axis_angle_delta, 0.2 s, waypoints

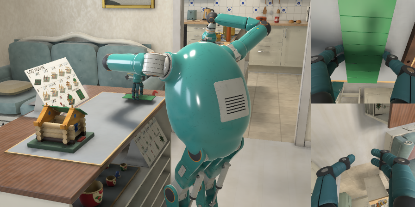R 402 -394 286, 28 -11 -95, 83 52 19, 34, tips 0 -26 145, 12 25 147, -12 25 147. L 535 38 46, 0 -1 -100, 62 -79 1, 80, tips 0 51 146, 12 -47 147, -12 -47 147. Base. Camera -1279 1148 669, 79 -54 -30, -57 -83 -1

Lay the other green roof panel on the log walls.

right position: 0.0 0.0 0.0; gripper: 3.4; thumb: 0.0 -0.1 0.0; index: 0.0 0.0 0.0; middle: 0.0 0.0 0.0
left position: 0.0 0.0 4.2; rotation: 0.95 -0.27 -0.13 0.3; gripper: 6.5; thumb: 0.0 -1.3 0.0; index: 0.0 0.9 0.0; middle: 0.0 1.0 0.0
